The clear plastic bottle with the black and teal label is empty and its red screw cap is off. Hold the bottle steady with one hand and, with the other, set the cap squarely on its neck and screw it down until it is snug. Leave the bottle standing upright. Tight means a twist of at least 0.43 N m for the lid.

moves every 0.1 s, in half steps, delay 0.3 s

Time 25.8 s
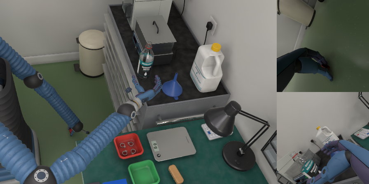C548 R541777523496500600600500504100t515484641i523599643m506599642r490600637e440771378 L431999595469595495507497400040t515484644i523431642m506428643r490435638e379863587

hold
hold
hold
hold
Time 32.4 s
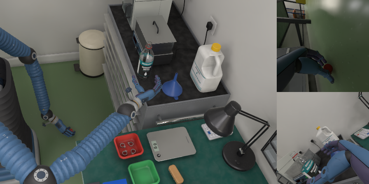C548 R541777523496500600600500504100t515484641i523599643m506599642r490600637e440771378 L429999597559573535449501586050t515490644i523426642m506425642r490425638e360860636

Lt500497500i500501499m500500499
Lt501494501
hold
Li499503499m500503499r500502500
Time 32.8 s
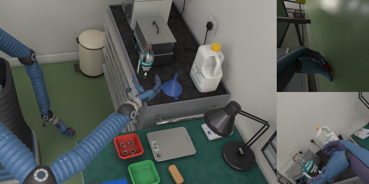C548 R541777523496500600600500504100t515484641i523599643m506599642r490600637e440771378 L429999597559573535448501586037t515485644i523433643m506432643r490433638e360861634

hold
hold
L500488500
L502476498e510486518
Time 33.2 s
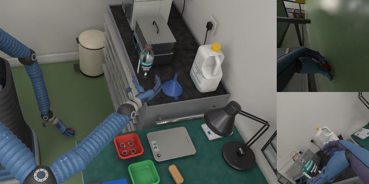C548 R541777523496500600600500504100t515484641i523599643m506599642r490600637e440771378 L429999597559573535448501586037t515482645i523431642m506430642r490436638e360861634

L502458498e514474536
L502442498e509466550
L504436498500500500500
L504440498
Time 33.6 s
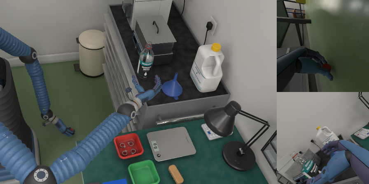C548 R541777523496500600600500504100t515484641i523599643m506599642r490600637e440771378 L429999597559573535448501586036t515483645i523431642m506431642r490437638e361859636

L502456498
L502472498
L502486500
hold
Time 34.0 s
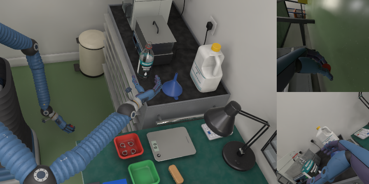C548 R541777523496500600600500504100t515484641i523599643m506599642r490600637e440771378 L430999596558573535448500586036t515483645i523431642m506431642r490437638e362852648

hold
L502488498498498500500
L504476498496496500500
L506462498494494498500e506482520
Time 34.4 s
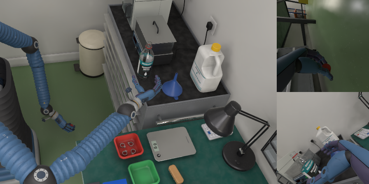C548 R541777523496500600600500504100t515484641i523599643m506599642r490600637e440771378 L430998596558573535448500586036t515483645i523431642m506431642r490437638e362850651

L508446498490492498500t499496500e504476528
L512426494486488498500e498468540
L516410494484484498500e493462548
L514402492482482498500e491460552
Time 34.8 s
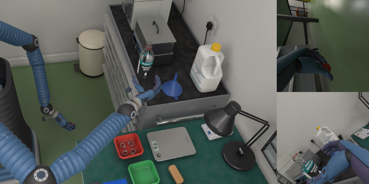C548 R541777523496500600600500504100t515484641i523599643m506599642r490600637e440771378 L431992596558574534445504584036t515483645i523431642m506431642r490437638e362848654

L518392494480482496500e489456552
L518388494480482496500e487456548
L520386492480480496500e487458544
L518390492478480496500e486462540
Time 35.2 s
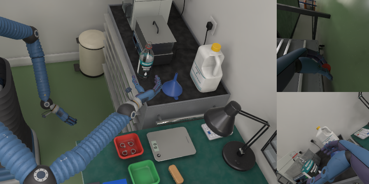C548 R541777523496500600600500504100t515484641i523599643m506599642r490600637e440771378 L433976594555577532437513577036t514483645i523431642m506431642r490437638e361839664

L518390492478480496500e486464538
L520388492480480496500e488464536
L518388492480482496500e488466532
L518388492480482496500e488466530
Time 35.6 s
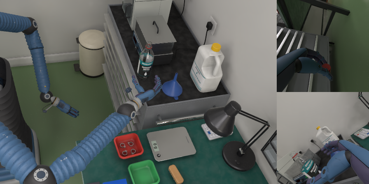C548 R541777523496500600600500504100t515484641i523599643m506599642r490600637e440771378 L437953593552580528427525564036t514483645i523431642m506431642r490437638e358829675

L518388492480480496500e490470526
L518390494480480498500e492472522
L520390492480480496500e494472520
L522390492480480496500e498474516
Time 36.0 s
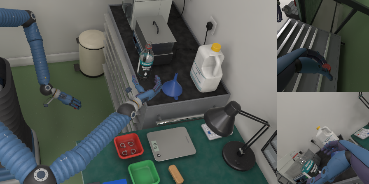C548 R541777523496500600600500504100t515484641i523599643m506599642r490600637e440771378 L441929591551583523420536548036t514483645i523431642m506431642r490437638e354821682

L522392490478482496500e502476512
L526390490480482496500e506478510
L526390490480480496500t501496500i500503500m500502500e510480506
L528392488480480498500e516482502
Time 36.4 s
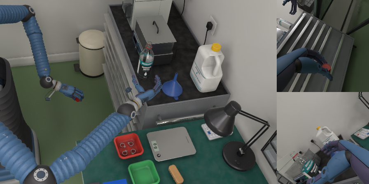C548 R541777523496500600600500504100t515484641i523599643m506599642r490600637e440771378 L446906589549585518415543530036t514483645i523431642m506431642r490437638e353815687

L530392488480480498500e520482500
L530392486480480496500e522484498
L528392486480480496500e526484496
L528392488480480496500e528486494
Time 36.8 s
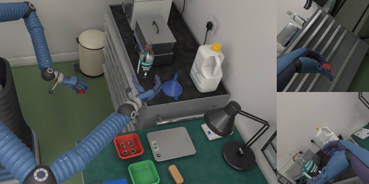C548 R541777523496500600600500504100t515484641i523599643m506599642r490600637e440771378 L452881586549586511413548508036t515482645i523431643m506431643r490437638e354810689

L530394488480480496500e532486492
L530392488480480496500e536484490
L528392488480480498500e538484488
L528392488480482498500e542486485
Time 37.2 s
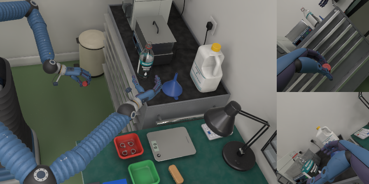C548 R541777523496500600600500504100t515484641i523599643m506599642r490600637e440771378 L459858583550586505415550487036t515482645i523431643m506431643r490437638e359806689

L530392488480480496500e544486483
L528392488480480496500e548484479
L528390488480480496500e550482477
L528394488480480498500e552484473
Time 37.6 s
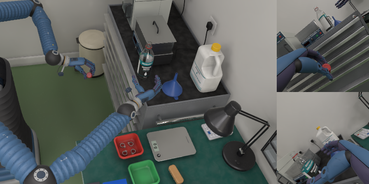C548 R541777523496500600600500504100t515484641i523599643m506599642r490600637e440771378 L465838580551586500418549470036t515482645i523431643m506431643r490437638e367802686

L530394488480480498500e554482471
L530392488480480496500e556480467
L528394488480480496500e556480465
L530394486480480496500e560476461
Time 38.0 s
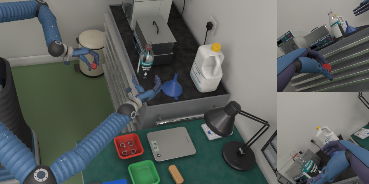C548 R541777523496500600600500504100t515484641i523599643m506599642r490600637e440771378 L472816577554584494425544451036t515482645i523431643m506431643r490437638e377799682

L536396486480480498500e561478457
L542400487480480498500e561478453
L548402487480480496500e561476449
L554406485480480496500e563476445
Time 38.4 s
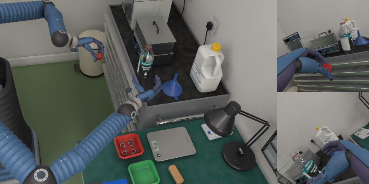C548 R541777523496500600600500504100t515484641i523599643m506599642r490600637e440771378 L480791573557581489436536432036t515482645i523431643m506431643r490437638e390793675

L560410485480480496500e561474441
L562410485480480496500e559470439
L564410485480480496500e557466437
L564414483480482496500e555466435
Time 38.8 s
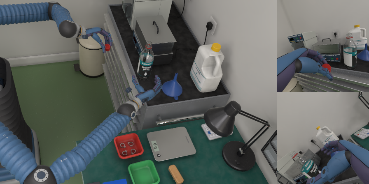C548 R541777523496500600600500504100t515484641i523599643m506599642r490600637e440771378 L491771570561578485447526419036t515482645i523431643m506431643r490437638e403788664

L564416483480482496500e551464435
L564426483482482496500e547466437
L564434483484484496500e541466438
L564454483488488496500e535474442
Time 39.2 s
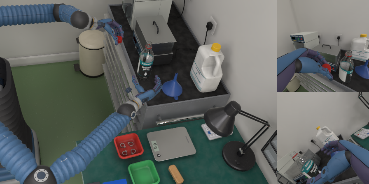C548 R541777523496500600600500504100t515484641i523599643m506599642r490600637e440771378 L504754567564575483458515410036t515482645i523431643m506431643r490437638e415780651

R496494504 L564466481492492496500e526460458
R496500508 L564486479496496498500e518444478
R498500514 L562494481498498498500e512434488
R498504526 L558504483e508442490
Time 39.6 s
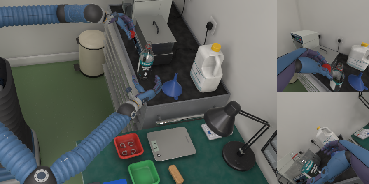C548 R541777523496500600600500504100t515484641i523599643m506599642r490600637e440771378 L521741562567572482470504405036t515482645i523431643m506431643r490437638e424772638

R500506534 L552506485e510454482
R500510540 L540506488e510476478
R500510540 L530504490e508492480
R498506532 L518502494
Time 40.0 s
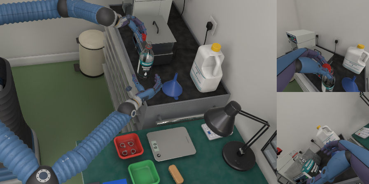C548 R542778527496500600600500504100t515484641i523599643m506599642r490600637e441774379 L535740557568571482471503404036t515482645i523431643m506431643r490437638e427759634

R498502522 L508500498
R498496510
hold
hold
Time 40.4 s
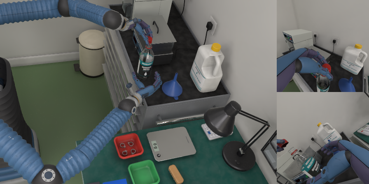C548 R542781534496500600600500504100t515484641i523599643m506599642r490600637e443782385 L541742555568571482471503404036t515482645i523431643m506431643r490437638e429755631

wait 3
R496496504
L496496502
hold
hold
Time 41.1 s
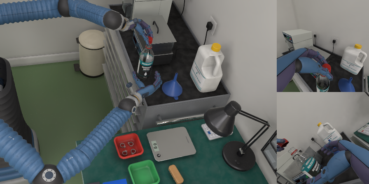C548 R542781534496500600600500504100t515484641i523599643m506599642r490600637e444784386 L542742555568571482471503404036t515482645i523431643m506431643r490437638e429755631

L496496502
hold
R496496506
R496496514 L498496504
R498496528 L500498508
R498496542 L500500512
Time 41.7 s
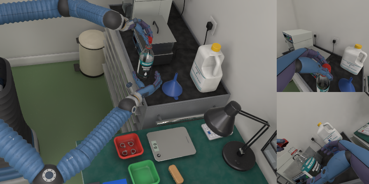C548 R542781534496500600600500504100t515484641i523599643m506599642r490600637e444784386 L541742555568571482471503404036t515482645i523431643m506431643r490437638e429755631

R497498554 L500500514
R499496560 L502500514502498500500
R499496560t500502500i500498500m500498500r500498500 L502498514t502496500
R497494556t500506501 L500498514
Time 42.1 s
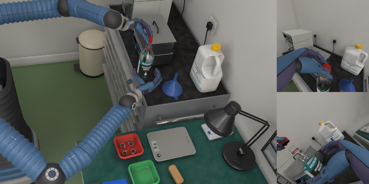C548 R543781541496500600600500504100t515484641i523599643m506599642r490600637e445788390 L542742557568571482471503404036t515482645i523431643m506431643r490437638e428756632

R495496552t500502500i499500500m500499500r500499500 L500500514500500498500
R495496548i500499500m500499500r500499500 L500502510
R496498542 L498504506t499497501m500503499
R496496534t500499500 L498504504
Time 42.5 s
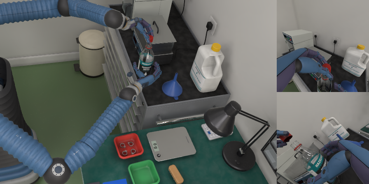C548 R543781553495500600600500505095t515488642i523598643m506598642r490598637e449797401 L543743560568571483472504404036t517482644i523431643m506431643r490437638e428756633

R496496526t500501503i500498500m500497500r500497500 L498504502
R496496516t500505501i500495500m500494500r500493500 L498504500
R498496508t500509500i500492500m500491500r500491500 L496502500
Rt500505498i500490500m500489500r500490500 L496500502
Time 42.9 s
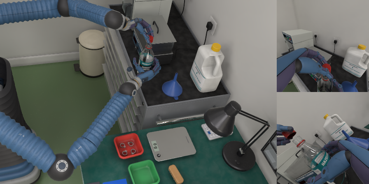C548 R543781560496500600600500504095t515486641i523597642m506597642r490598637e450803409 L543744561569571483472504404036t516482645i523431643m506431643r490437638e427757634

Rt500504499i500490500m500495500r500495500
R496496502t500505501i500495500m500495500r500495500 L498498502
Rt500508499i500497500m500497500
Rt500509503i499495499m500498499r500499500
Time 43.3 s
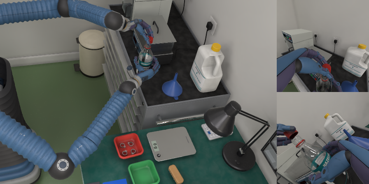C548 R543781562496500600600500504079t515494642i523589642m506588642r490588637e451805412 L543746561569571483472504404036t516482645i523431643m506431643r490437638e427758634

Rt500520507i499485498m500493498r500497499
Rt500533506i498478496m500489497r500495499
Rt500534503i499477496m500488498r500494499
Rm500488498r500493500
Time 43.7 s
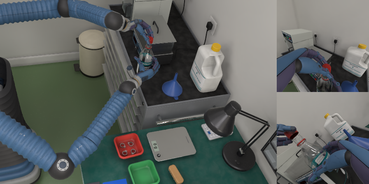C548 R543781562496500600600500504081t515490642i523587643m506587643r489588638e451805412 L543746561569571483472504404036t516482645i523431643m506431643r490437638e427758634

Ri499477496
Rt501530503
hold
Lt499497500m500502499
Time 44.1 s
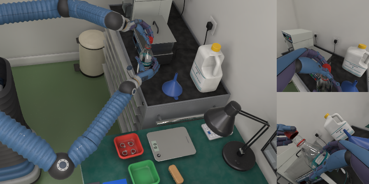C548 R543781562496500600600500504072t514497645i523584642m506585642r489586637e451805412 L543746561569571483472504404036t516482645i523431643m506431643r490437638e427758634

hold
hold
L496498502
hold
L494500502
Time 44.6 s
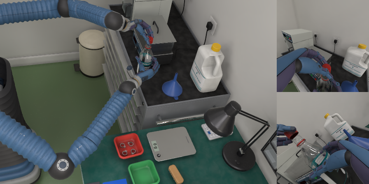C548 R543781562496500600600500504070t514499646i523583642m506584642r489586638e451805412 L543746561569571483472504404036t515482645i523432643m506431643r490437638e427758634

L494504502
L496508502e500504500
L496510500
L496510500
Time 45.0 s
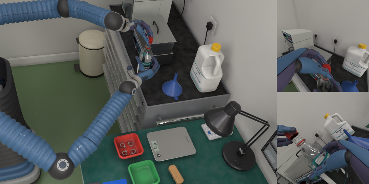C548 R543781562496500600600500504070t515499646i523583642m506584642r489586638e451805412 L543747561569571483472504404036t515482645i523432643m506431643r490437638e427759634

L496512502
L498512502
L498510502
L498506502
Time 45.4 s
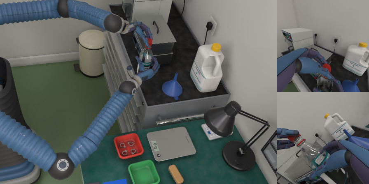C548 R543781562496500600600500504070t515499646i523583642m506584642r489586638e451805412 L542750561569571483472504404036t515482645i523432643m506431643r490437638e427760635

Rt501527503r501493499
L496498502
hold
hold
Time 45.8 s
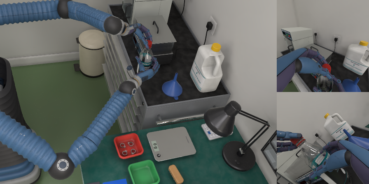C548 R543781562496500600600500504070t515499646i523583642m506584642r489586638e451805412 L543752561569571483472504404036t515482645i523432643m506431642r490437638e426762635

hold
Lt500498500i500501500m500501500
Lt499500500i500500501m500500501
Lt500501500i500499500m500499500r500499500
hold
Lt500501500i500499499m500499499r500498500
Lt500502500i500498500m500498500r500498500
Lt500506500i500495500m500495500r500495500
Lt500509499i500494500m500495500r500490500
Lt500509499r500490500
Lt500504499
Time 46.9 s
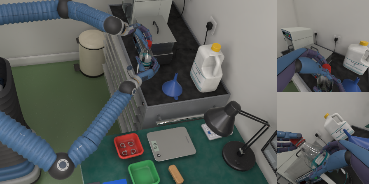C548 R543781562496500600600500504069t515499646i523583642m506584642r490585638e451805412 L542752561569571483472504404039t515484645i523430642m506430642r490436638e426762636

hold
L498494500t500499500
Lt500499500
L498494502502500502500
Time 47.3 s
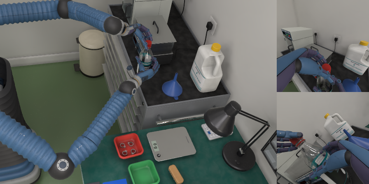C548 R543781562496500600600500504069t515499646i523582642m506583642r490585638e451805412 L542753561569571483472504404055t515494644i523424643m506425642r490425638e426762636

L498494502504500510500
L500492500504500518500
L502492498506500528500i500501500e516466466
L504492500508500534500e516438464
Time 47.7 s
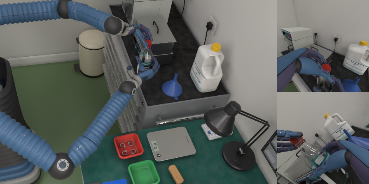C548 R543781562496500600600500504069t515499646i523582642m506583642r490585638e451805412 L543752561568571483472505404054t515493644i523424643m506425642r490424638e427761635

L506490500510498536500e514416460
L506488500510498536500e513406454
L504490500510500538500e511408448
L504490500508500538500e509410440
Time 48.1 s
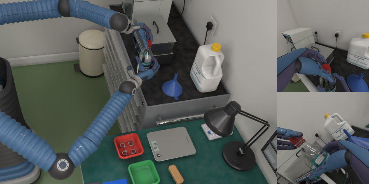C548 R543781562496500600600500504069t515499646i523582642m506583642r490585638e451805412 L543753561553584487471503404053t515493644i523425643m506425642r490424638e429753630

L506492500508500536500e509422432
Re504498502 L506490500510500536500e509434420
L506496500510500534500e513466414
L506490500508498528500e511476416
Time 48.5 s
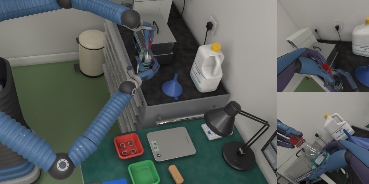C548 R543781562496500600600500504069t515499646i523582642m506583642r490585638e451805412 L543752561532595493471502404053t515493644i523425643m506425642r490424638e431733621

L500494500504498518500e511486436
L498498502502500508500
hold
Rt500526502i498479496m500490498r500493499
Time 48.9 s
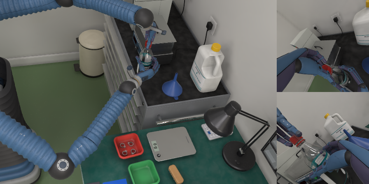C548 R543780562496500600600500504069t515499646i523582642m506583642r490585637e451804412 L544751560504600499472500404053t515493644i523425643m506425642r490424638e432721606

L496498500
hold
hold
L496496500
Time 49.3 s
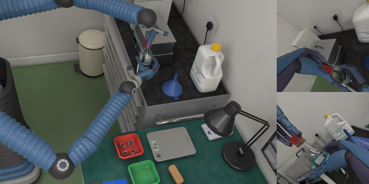C548 R543781563496500600600500504069t515499646i523583642m506583642r490585637e451805412 L544751561500600500472500404053t515493644i523425643m506425642r490424638e433721603

hold
hold
hold
L492496502t500497500i500504500m500504500r500504500
L488496502t500494501i500508500m500507500r500507500
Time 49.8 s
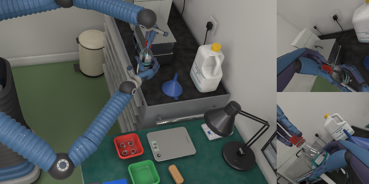C548 R543781562496500600600500504070t515497645i523583642m506583642r490585637e451805412 L544752560500600500472500404053t515493644i523425643m506425642r490424638e433721603

Lt500491501i500510500m500510500r500510500
L496494504t500489501i500506500m500506500r500506500
Lt500497500i500500499m500506500r500506500
Li499504499m500502499r500506500
Lt500494501i499508498m500504498
